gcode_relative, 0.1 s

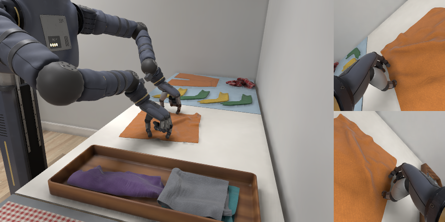R 485 31 16, 1 0 -100, 99 15 1, 31, tips 15 15 124, 15 78 126, 6 44 75, -10 40 66, -21 39 59. L 459 284 16, 1 0 -100, -99 -13 -1, 30, tips 15 -15 124, 15 -78 125, 7 -44 74, -9 -40 66, -21 -39 60. Base. Camera 725 -741 401, -25 91 -34, 96 28 4

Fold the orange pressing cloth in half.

T1 G91 G1 X0.7 Y0.6 Z-1.1 A0.0 B0.0 C0.0 S30.9
T2 G91 G1 X-0.2 Y0.4 Z-1.6 A0.0 B0.0 C0.0 S30.4
